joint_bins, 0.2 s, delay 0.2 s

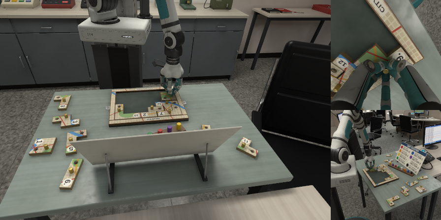R joints -56 37 121 0 22 -42, 304 364 41, 1 1 -100, -14 99 1, 7, tips 0 -10 147, 10 -3 146, 7 10 147, -7 10 147, -11 -3 147. Torso joints 725. Base. Camera 1134 364 568, -79 -2 -62, -6 100 4

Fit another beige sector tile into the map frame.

128 129 127 128 128 128 6 128 128 128 128 128 128 128 128 128 128 128 128 128 128 128 128 128 128 128
